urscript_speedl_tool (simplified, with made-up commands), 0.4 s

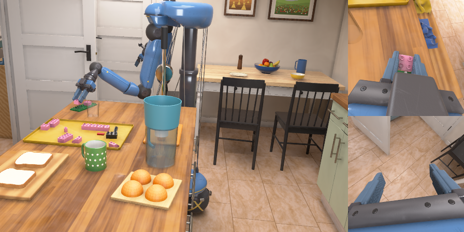R -253 499 2871, -36 67 64, 62 -34 71, 94. L -503 541 1836, -32 67 -67, -90 0 43, 30. Base. Camera 599, 1 32 95, 100 -5 0

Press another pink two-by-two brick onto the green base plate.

right: speedl(in_tool([0.000, 0.000, 0.000, 0.00, 0.00, 0.00]), a=5)
right: rq_move(0)
left: speedl(in_tool([-0.024, 0.002, 0.018, -0.01, 0.01, -0.01]), a=5)
left: rq_move(255)
set_base([0.000, 0.000, 0.000])
